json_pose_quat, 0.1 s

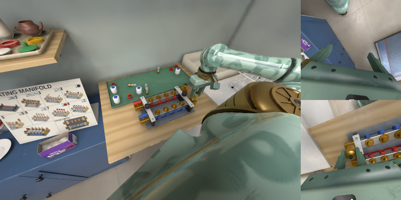R 224 -477 1016, -2 0 -100, 41 91 -1, 29. L 204 463 1123, 1 1 -100, -50 87 0, 110. Base. Head -42 50. Camera 109 -52 1411, 48 -43 -77, -67 -74 0
{"right": {"position": [0.224, -0.477, 1.016], "rotation": [0.010, -0.210, -0.978, 0.002], "gripper": 0.029}, "left": {"position": [0.204, 0.463, 1.123], "rotation": [0.003, -0.259, 0.966, 0.003], "gripper": 0.110}, "base": [0.000, 0.000, 0.000], "head": [-0.732, 0.872]}

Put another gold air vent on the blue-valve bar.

{"right": {"position": [0.225, -0.479, 1.015], "rotation": [0.006, -0.210, -0.978, 0.004], "gripper": 0.024}}
